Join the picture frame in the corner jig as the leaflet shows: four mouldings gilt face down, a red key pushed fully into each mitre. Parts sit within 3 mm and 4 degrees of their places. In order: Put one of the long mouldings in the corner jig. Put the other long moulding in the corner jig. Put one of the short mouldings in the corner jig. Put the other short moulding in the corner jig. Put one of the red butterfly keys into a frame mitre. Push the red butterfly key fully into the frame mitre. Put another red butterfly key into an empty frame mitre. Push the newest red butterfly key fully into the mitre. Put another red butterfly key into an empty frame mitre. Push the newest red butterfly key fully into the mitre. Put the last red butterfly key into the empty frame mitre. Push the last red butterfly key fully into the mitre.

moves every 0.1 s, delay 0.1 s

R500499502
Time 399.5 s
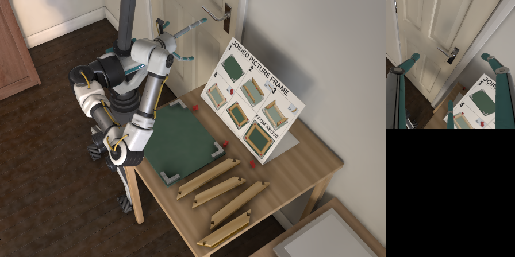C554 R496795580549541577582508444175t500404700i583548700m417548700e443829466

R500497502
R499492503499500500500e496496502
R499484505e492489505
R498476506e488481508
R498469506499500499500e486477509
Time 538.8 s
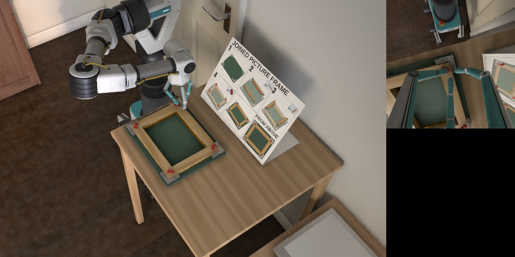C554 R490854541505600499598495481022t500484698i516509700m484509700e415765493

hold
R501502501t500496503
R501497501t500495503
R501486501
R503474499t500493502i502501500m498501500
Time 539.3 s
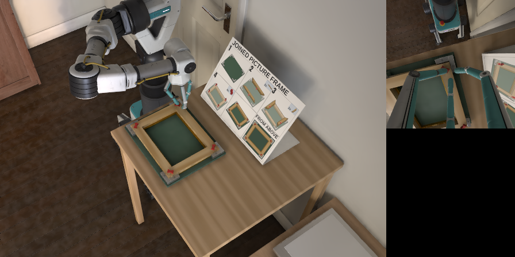C554 R490853541505600499598495481025t500480701i516509700m484509700e415764493

R510461495498500497500t500491500i507504500m493504500e491483506
R519454489496500495500t500489499i511507500m489506500e492478507
R531452482493501489500t500487498i514508500m486508500e492476509
R541451475489501484500t500485499i515509500m485509500
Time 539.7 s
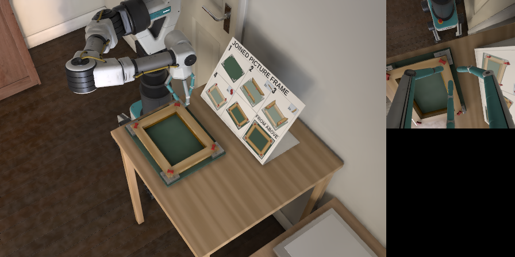C554 R496840538510599496598489481050t500468700i527515700m473515700e414758495

R548451471485500478500i511506500
R549453470482500475500
R545461473481500472500
R538470477480501472500
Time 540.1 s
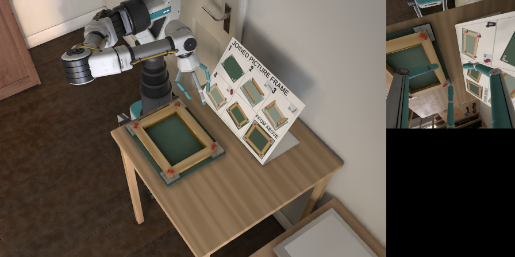C554 R513824527535591479591462485073t500457700i537521700m463521700e412752498

R526481485482500474500m499500500e485496504
R516490492485500478500
R507496498489500484500
R503499501493500490500
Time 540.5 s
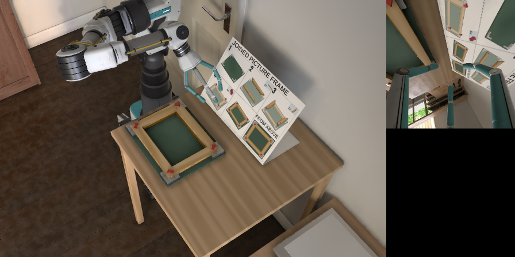C554 R521819521557574464578437493073t500457700i537521700m463521700e409750498

hold
hold
hold
hold
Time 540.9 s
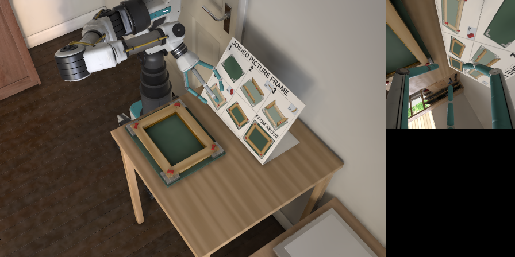C554 R522819521560570461575434495073t500457700i537521700m463521700e408750498

hold
hold
hold
hold
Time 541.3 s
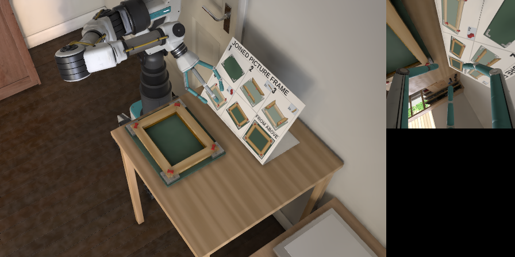C554 R522819521560570461575434495073t500457700i537521700m463521700e408750498

hold
hold
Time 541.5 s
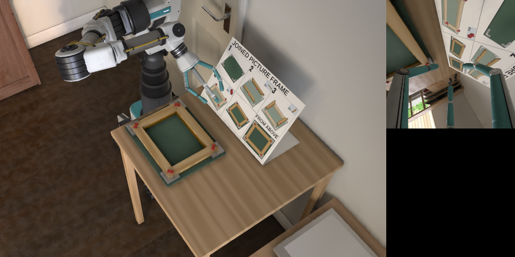C554 R522819521560570461575434495073t500457700i537521700m463521700e408750498

R500499502
done
